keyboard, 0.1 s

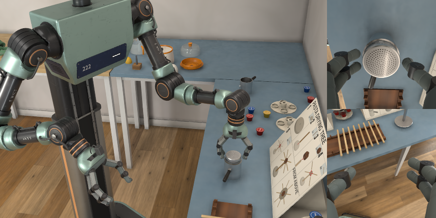R -170 764 839, 66 64 -39, -51 0 -86, 83, tips 0 -51 145, 12 50 147, -12 50 147. L 229 899 1156, 0 100 0, 97 0 -24, 66, tips 0 42 145, 12 -41 147, -12 -41 147. Base. Camera 999, -2 51 86, 100 4 0

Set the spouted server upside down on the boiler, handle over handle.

L> q12
